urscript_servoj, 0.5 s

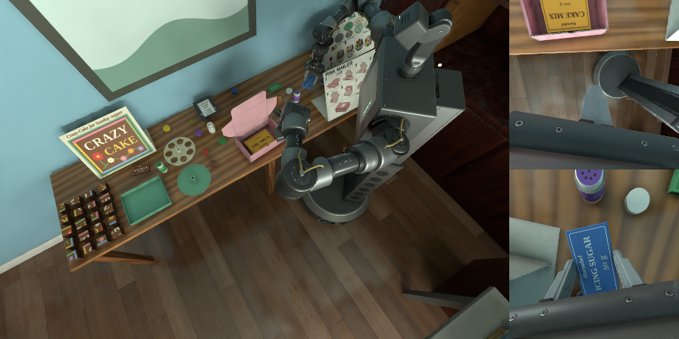R joints 86 71 -117 121 -52 -13 66, 374 -398 86, 8 18 -98, 92 -39 1, 57. L joints 108 42 -95 131 -71 15 122, 417 187 308, 0 -26 -97, -87 -48 13, 0. Torso joints 811. Base. Camera 371 749 1219, 15 -38 -91, -97 -25 -6
servoj([1.5020, 1.2400, -2.0459, 2.1063, -0.9137, -0.2191, 1.1506]) # right
rq_move(123) # right
servoj([1.8806, 0.7386, -1.6543, 2.2800, -1.2445, 0.2550, 2.1256]) # left
rq_move(255) # left
set_torso([0.811])
set_base([0.000, 0.000, 0.0000])

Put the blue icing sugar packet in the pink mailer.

servoj([1.6544, 0.9935, -1.9899, 2.1705, -1.0571, -0.1822, 1.6688]) # right
rq_move(151) # right
servoj([1.8845, 0.7392, -1.6540, 2.2846, -1.2438, 0.2563, 2.1304]) # left
set_base([0.000, 0.000, -0.0001])
